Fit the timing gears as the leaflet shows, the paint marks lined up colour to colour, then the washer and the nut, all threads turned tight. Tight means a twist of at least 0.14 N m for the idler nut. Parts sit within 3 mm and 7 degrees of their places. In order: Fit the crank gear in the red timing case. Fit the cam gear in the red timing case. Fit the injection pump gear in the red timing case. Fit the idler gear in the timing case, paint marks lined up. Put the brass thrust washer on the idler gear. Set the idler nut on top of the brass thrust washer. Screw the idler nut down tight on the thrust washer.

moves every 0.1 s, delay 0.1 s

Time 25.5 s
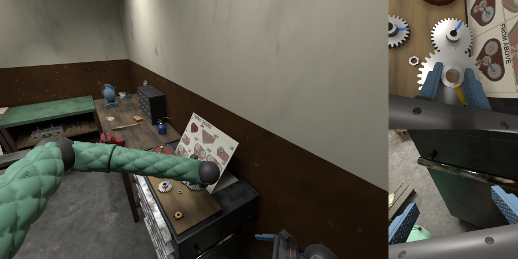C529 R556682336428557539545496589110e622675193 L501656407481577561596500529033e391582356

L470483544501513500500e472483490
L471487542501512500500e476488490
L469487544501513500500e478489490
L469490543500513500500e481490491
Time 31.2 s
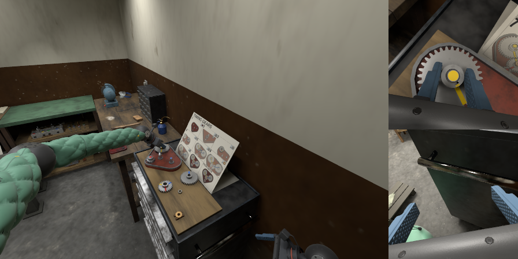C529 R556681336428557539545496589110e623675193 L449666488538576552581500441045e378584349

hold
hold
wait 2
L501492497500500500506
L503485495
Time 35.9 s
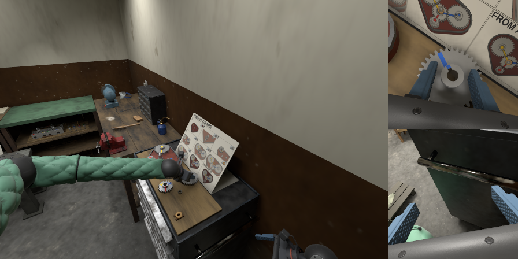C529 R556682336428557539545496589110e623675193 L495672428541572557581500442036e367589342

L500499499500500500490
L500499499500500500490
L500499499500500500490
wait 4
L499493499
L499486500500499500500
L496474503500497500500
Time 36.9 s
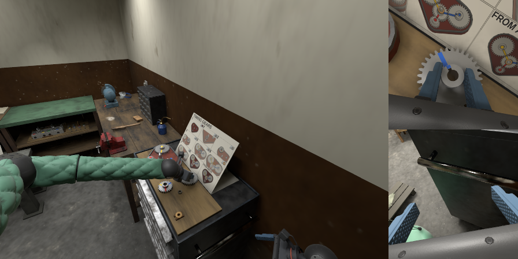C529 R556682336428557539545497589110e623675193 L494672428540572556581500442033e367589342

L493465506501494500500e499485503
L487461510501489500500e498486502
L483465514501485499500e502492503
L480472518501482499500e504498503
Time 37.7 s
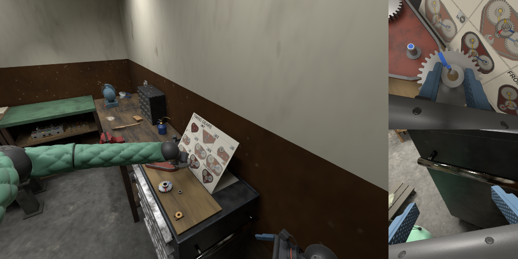C529 R556682336428557539545496589110e623675193 L483653440516572567597500476033e366583342

L480493518501481500500e514504508
L480495518501481499500e515506508
L481498517500481499500e517506509
L481500517500481500500
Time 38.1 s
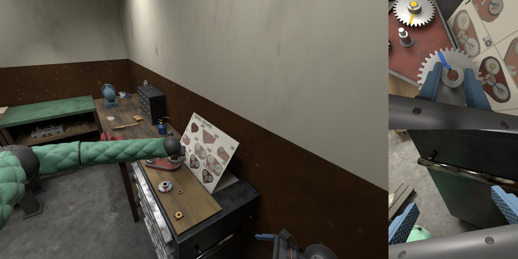C529 R556681336428557539545496589110e623675193 L473652449496572569600500506032e371584345

L483501516501482500500
L484503514501483500500
L487504511501484500500
L491504507500487500500
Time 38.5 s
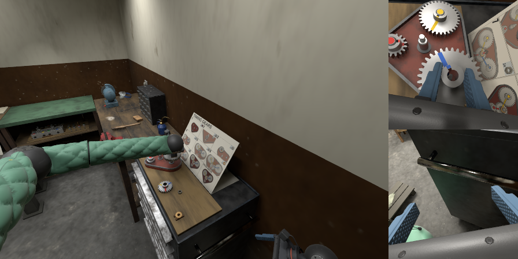C529 R556682336428557539545496589110e623675193 L468654455481572567596500527032e375586347

L494505504500490500500
L496503501501493500500
L498502499501495500500
hold
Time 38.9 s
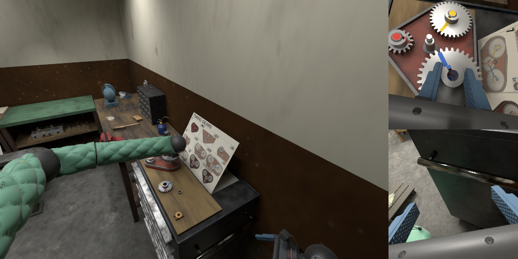C529 R556681336428557539545496589110e623675192 L465657457472572564592500540032e380589349

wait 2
L500497499
L500498499
L500500499
L500502498
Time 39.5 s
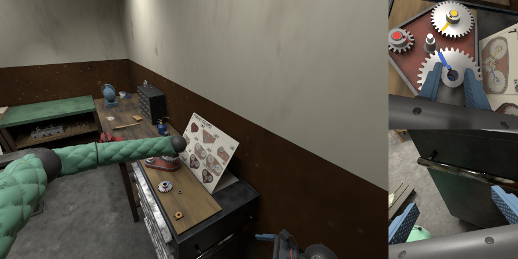C529 R556681336428557539545496589110e623675193 L465657457472572563591500541032e381589349

L500502498
L500502498
L500502498
L500503498
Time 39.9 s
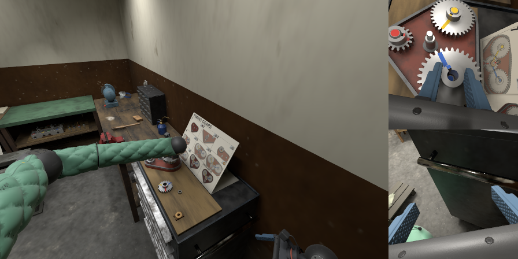C529 R556681336428557539545496589110e623675193 L465659457472572563591500541032e381590349

L500502499501500501500e509502504
L500502499e509502504
L500502498e508503503
L500503498
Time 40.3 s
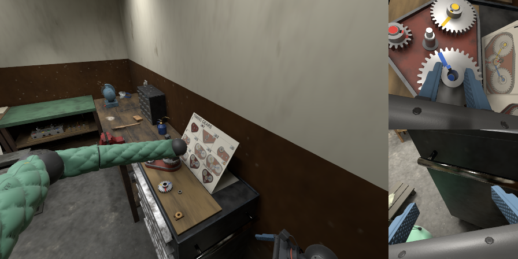C529 R556681336428557539545496589110e623675193 L465662457471572563591500541033e382591349

L500503498
L499503498
L500502498
L500502498
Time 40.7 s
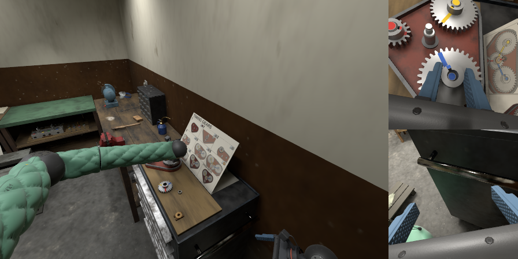C529 R556682336428557539545496589110e623675193 L465665457471572564591500541032e383592349

L500502498
L499501498
L500499499
hold
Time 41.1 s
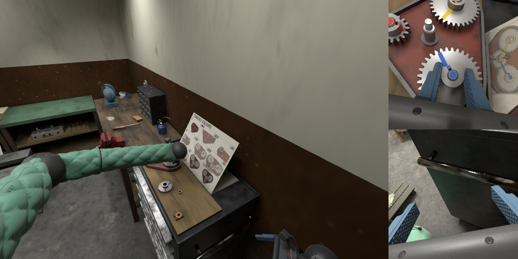C529 R556682336428557539545496589110e623675193 L465667457471572564591500541033e383594349

hold
L499499499500500500514
hold
hold
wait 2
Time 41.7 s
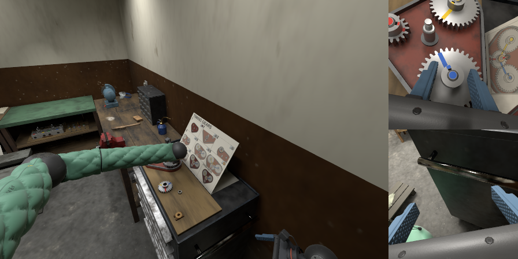C529 R556682336428557539545496589110e622675193 L465667458471572564591500541046e383594349

hold
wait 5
L499493498500500500506
L499487496
L498478492500498499500
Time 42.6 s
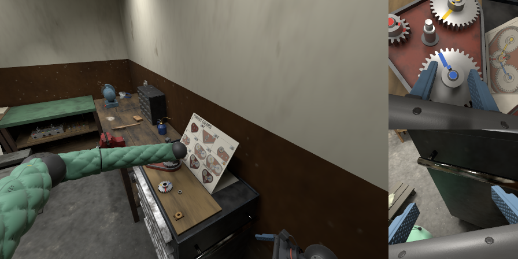C529 R556682336428557539545496589110e622675193 L465666457471572564591500541052e383594349

L498473484499497499500
L497471472499495499500e491489499
L496475461498493500500e489491497
L496482452498491499500e489497495
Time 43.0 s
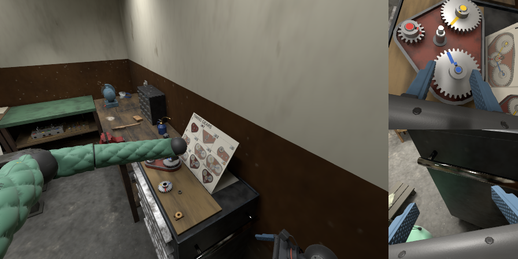C529 R556682336428557539545496589110e623675193 L464656449469573561589500546052e379589348

L496489448498490499500e489502493
L495499447498490499500e490507492
L496505448497490499500e493511493
L496512453497491499500e495514493
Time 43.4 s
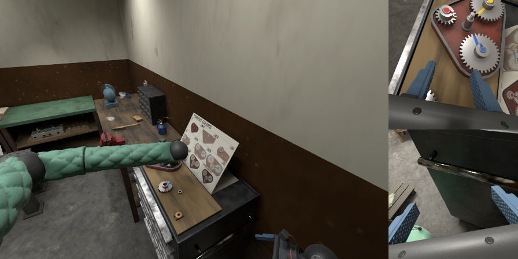C529 R556682336428557539545496589110e623675193 L463653429462575555582499557052e372589345

L497517460498491499500e498516494
L497519471498493499500e501515496
L498520480498495499500e504514498
L498516489499496500500
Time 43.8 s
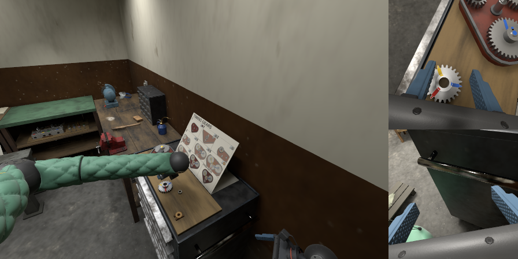C529 R556682336428557539545496589110e623675194 L462660415458577548575500566052e370594342

L499511494
hold
hold
L500498499
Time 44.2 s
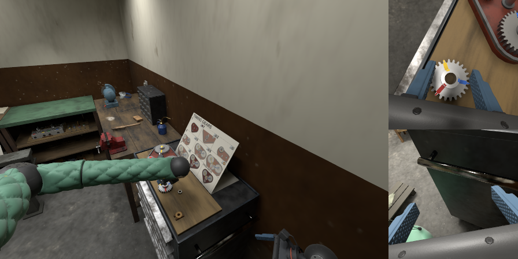C529 R556682336428557539545496589110e623675194 L461664413457577547574500568052e370597341

hold
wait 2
L500502499500500500496
L500505499
L500509499
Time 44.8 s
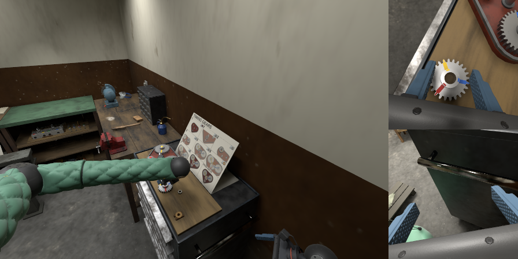C529 R556682336428557539545496589110e623675194 L462665413457577547574501568052e370597341

L500512500
L500514499500500499500
L500513499
L499509499
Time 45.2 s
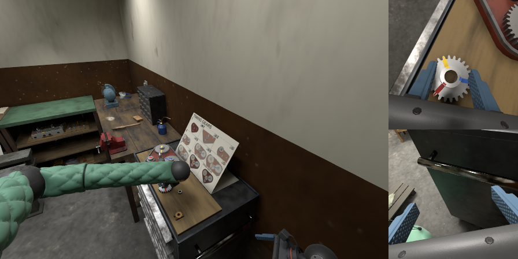C529 R556682336428557539545496589110e623675194 L462670413457577547574500568048e371600341

L499505499
hold
hold
L500498499500500500460
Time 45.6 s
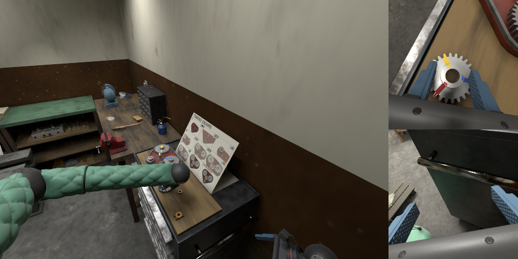C529 R556682336428557539545496589110e623675194 L462673413457577547574500568048e372601341

L500498499500500500460
L499498499500500500460
L499499499501500500467
hold
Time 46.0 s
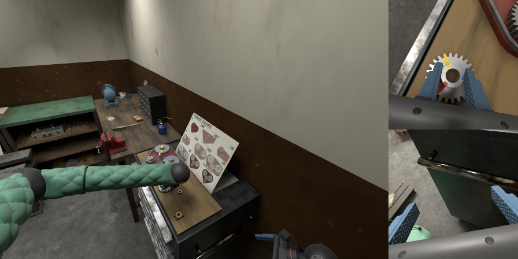C529 R556682336428557539545496589110e623675194 L462673413457577547574500568032e372601341

hold
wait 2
L499493500
L499486501
L498474506500503500500
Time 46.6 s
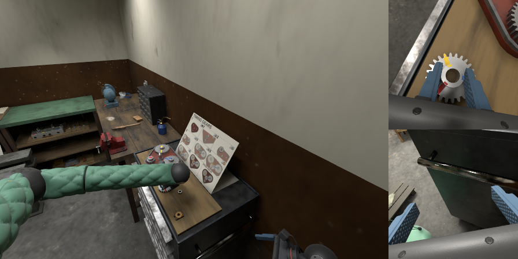C529 R556682336428557539545497589110e623675193 L462672413457577547574500568032e371601340

L497466511500507500500e494481503
L495465519500512500500e490476502
L493468526500516500500e488476500
L491474531500518500500e486479497
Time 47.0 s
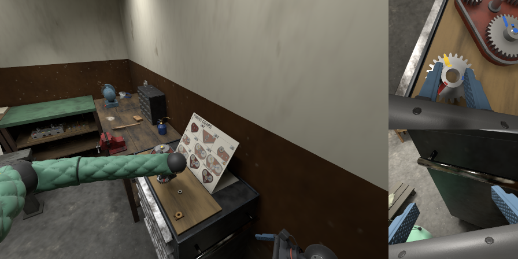C529 R556681336428557539545496589110e623675193 L460660419463577551581500558032e368594341

L491479532501519500500e488484496
L490483534501520500500e489485496
L491487533501520500500e490488496
L490489533500520500500e492489497
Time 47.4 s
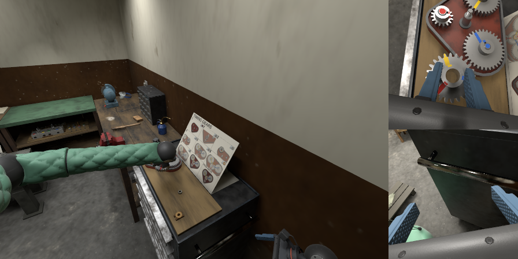C529 R556682336428557539545496589110e623675193 L457653433478577560594500534032e362586339

L491491531500519500500e495493498
L491491533501520500500e495491498
L492494531501519500500
L492495531501519500500
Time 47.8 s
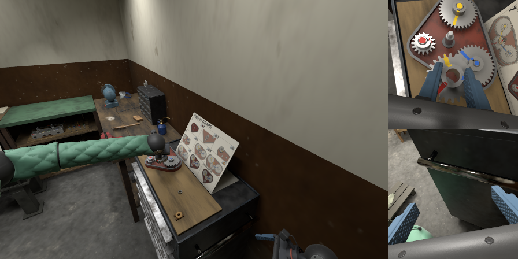C529 R556682336428557539545496589110e623675193 L454650447495577563600500508032e358582337

L493498529500519500500
L493499528500520500500
L493501526500519500500
L494502523501518500500e508497507
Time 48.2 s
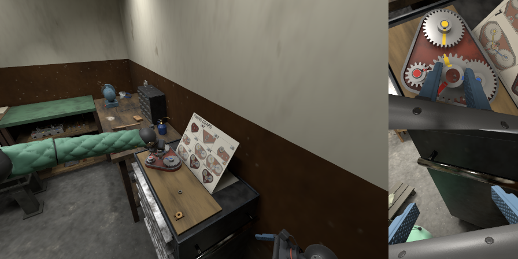C529 R556682336428557539545496589110e623675193 L451651459512578562598500480032e357579336

L495502519501516500500e509498507
L497502513501514500500e509500507
L498504507500511500500e508503505
L499503503500507500500e507504504
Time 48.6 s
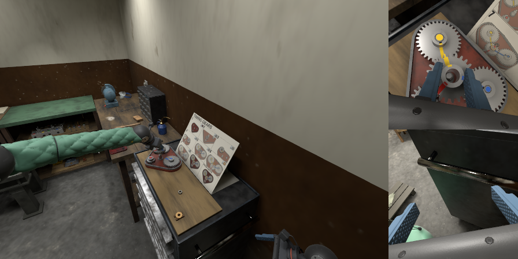C529 R556682336428557539545496589110e623675193 L449653467526577558591500460032e359578338

L499501501500504500500
L500500499501503500500
hold
hold
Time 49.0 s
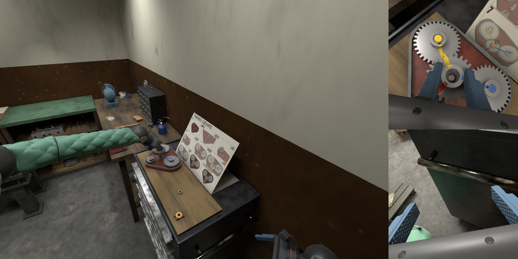C529 R556682336428557539545496589110e623675193 L448655468529577557589500454032e359579338

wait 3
L502496498
hold
hold
L501497498
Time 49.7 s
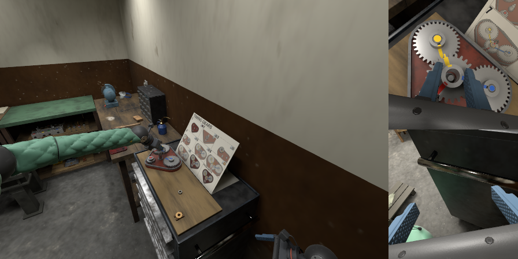C529 R556682336428557539545496589110e623675193 L449655468529577557589500454032e359579338

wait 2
L501499498
L502501498500500499500
L502502498
L501502499
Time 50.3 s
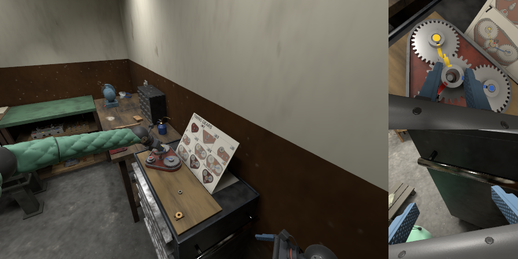C529 R556682336428557539545496589110e623675193 L449656467530577556589499454032e359579338

L500502499
L500503498
L501503498
L501503498
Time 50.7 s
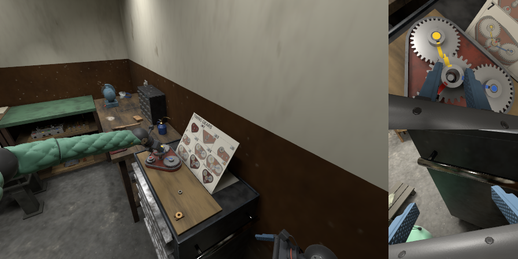C529 R556682336428557539545496589110e623675193 L449658468530577556589499454032e360580338

L501502498
L500503498
L501503498
L501503498
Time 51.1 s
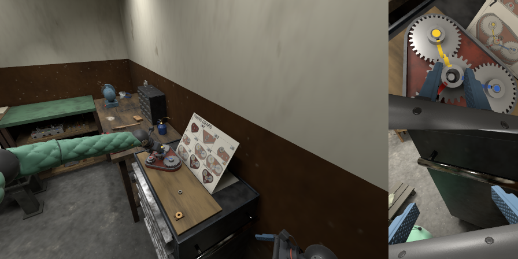C529 R556682336428557539545496589110e623675193 L449660468530577556589499454032e360582338

L501502498
L501502498
L501502498
L501502498
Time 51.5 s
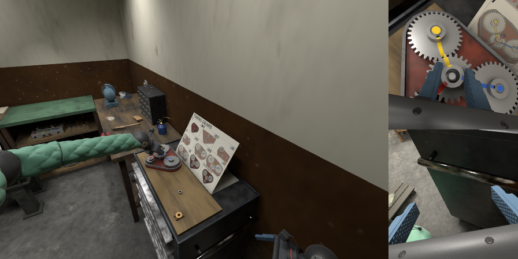C529 R556682336428557539545496589110e623675193 L449663468530577557589499454032e361583338

L501503498
L501503498
L501503498e508502506
L501503498
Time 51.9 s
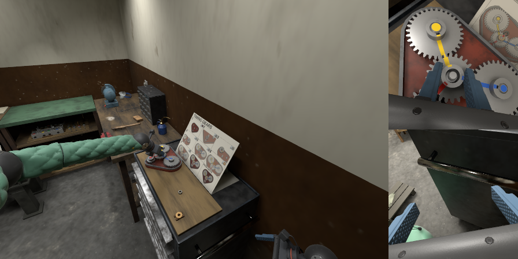C529 R556682336428557539545496589110e623675193 L449665468530577557589499454032e361584338

L501502498
L501501498
L501501498
L501500498
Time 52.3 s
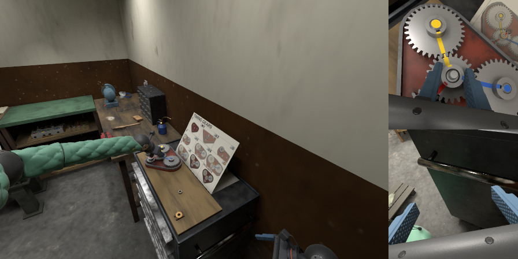C529 R556681336428557539545496589110e623675193 L449667468530577557589500454032e362584339

L501499498
hold
hold
L501499498500500500515
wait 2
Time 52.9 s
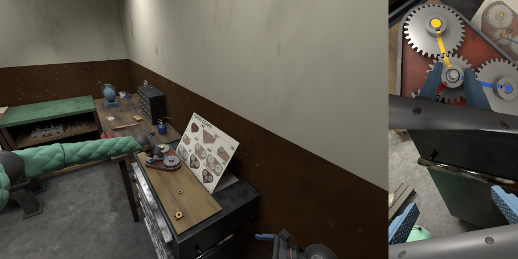C529 R556681336428557539545496589110e623675193 L449667468529577557589500454032e362584339

hold
L500498499
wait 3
L501492497500500500503
L502486494
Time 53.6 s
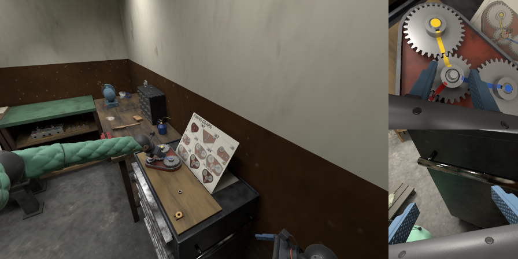C529 R556681336428557539545496589110e623675193 L449667468530577557589500454047e362584339

L505479485500501500500
L510475475500503500500
L515475462500504500500
L518480453500506500500e484493488
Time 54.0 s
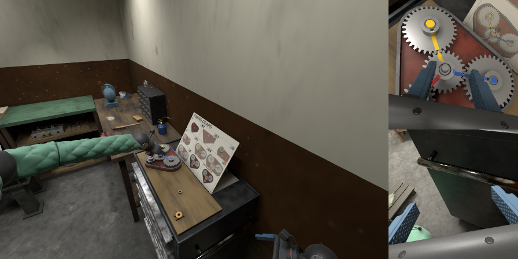C529 R556681336428557539545496589110e623675193 L451660462531577556588500452050e358581336

L520485448500507499500e484493488
L520489447500507499500e485495488
L521493446500506500500e487501488
L521494446500506500500e488502488
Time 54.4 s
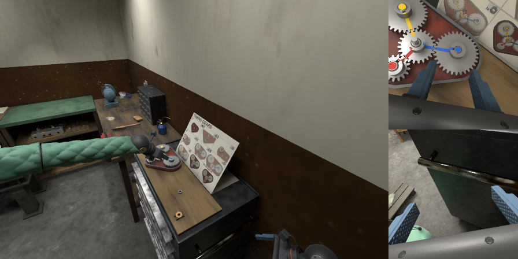C529 R556681336428557539545496589110e623675194 L459654443536576554584500445050e349578330

L522496445500507500500e490504489
L521498445501507499500e491503490
L522500445501507499500
L521502445500507499500
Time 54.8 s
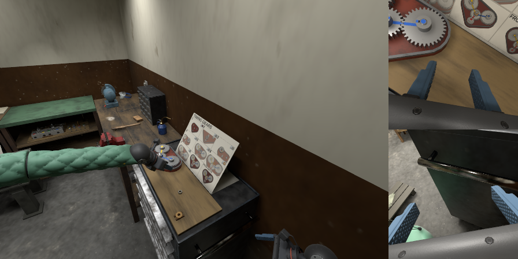C529 R556682336428557539545496589110e623675194 L467653421540576551578500438050e343579324

L521504446500507500500e495508493
L521506446500507500500e497507495
L521508445500508500500e498509495
L520511447500508499500e499512495
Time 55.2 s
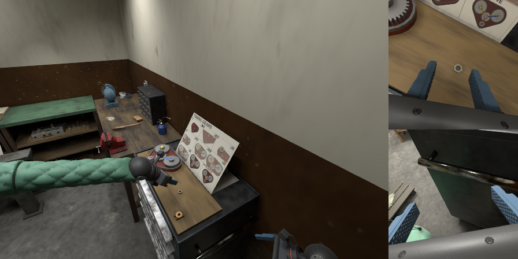C529 R556682337428557539545496589110e623675194 L475654399546575548572500431050e340582320

L519514451500508499500e500514496
L517517456500507499500e502514498
L514518465500506500500
L510519474500505500500
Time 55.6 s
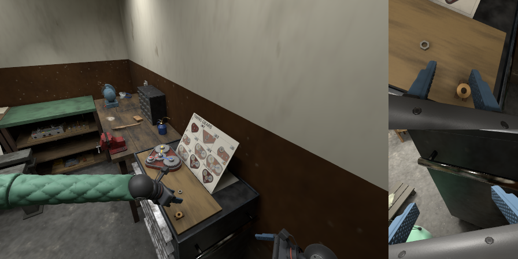C529 R556682337428557539545496589110e623675194 L483661378552575542564500423050e339589318

L505516486500504500500
L503512492
L501505497
hold
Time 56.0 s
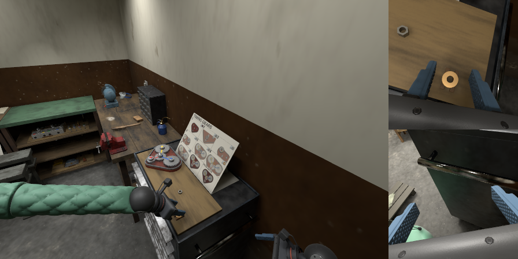C529 R556682337428557539545496589110e623675194 L485667373553575540560500420050e340592317

hold
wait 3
L500499499
L500500499
hold
